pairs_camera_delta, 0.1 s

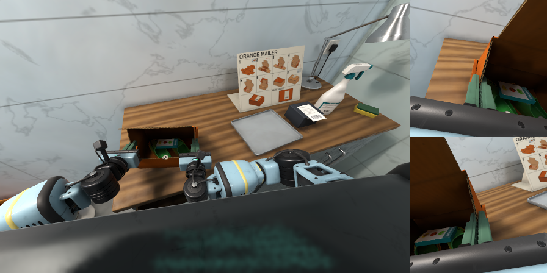R -41 23 564, -7 -69 72, 100 -6 4, 3. L -290 30 553, -5 -49 87, 100 -4 3, 3. Base. Head -8 50. Camera 573, 0 -64 -77

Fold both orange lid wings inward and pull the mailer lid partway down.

R: position x=+0 y=+0 z=+0 rotation rx=+0.1 ry=-0.2 rz=+0.1 grip=-3 | L: position x=-2 y=+0 z=-1 grip=+16 | base forward=+0 left=+0 turn_left=+0.0
